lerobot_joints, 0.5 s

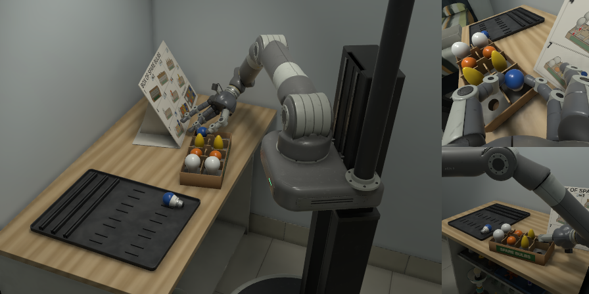R joints 87 81 2 53 3 116 -80, 286 -524 80, 64 62 -46, 59 -78 -22, 38, tips 0 -33 176, 30 94 176, 0 28 178, -30 96 176. Torso joints 809. Base. Camera 455 1196 1160, -11 -82 -56, -99 12 3
{"j1.pos": 86.9, "j2.pos": 81.2, "j3.pos": 2.1, "j4.pos": 53.2, "j5.pos": 2.6, "j6.pos": 115.6, "j7.pos": -79.9, "grip.pos": 25, "thumb_x.pos": 0.0, "thumb_y.pos": -33.3, "thumb_z.pos": 175.7, "index_x.pos": 30.3, "index_y.pos": 94.3, "index_z.pos": 176.2, "middle_x.pos": 0.0, "middle_y.pos": 27.8, "middle_z.pos": 177.7, "ring_x.pos": -30.3, "ring_y.pos": 95.7, "ring_z.pos": 176.2, "t1.pos": 809.0, "forward.pos": 0.0, "left.pos": 0.0, "turn_left.pos": 0.0}

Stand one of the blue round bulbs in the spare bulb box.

{"j1.pos": 86.9, "j2.pos": 81.4, "j3.pos": 2.1, "j4.pos": 53.2, "j5.pos": 2.8, "j6.pos": 115.3, "j7.pos": -79.8, "grip.pos": 16, "thumb_x.pos": 0.0, "thumb_y.pos": -34.3, "thumb_z.pos": 175.7, "index_x.pos": 30.3, "index_y.pos": 94.2, "index_z.pos": 176.8, "middle_x.pos": 0.0, "middle_y.pos": 28.9, "middle_z.pos": 177.7, "ring_x.pos": -30.3, "ring_y.pos": 96.4, "ring_z.pos": 176.3, "t1.pos": 809.0, "forward.pos": 0.0, "left.pos": -0.1, "turn_left.pos": 0.0}
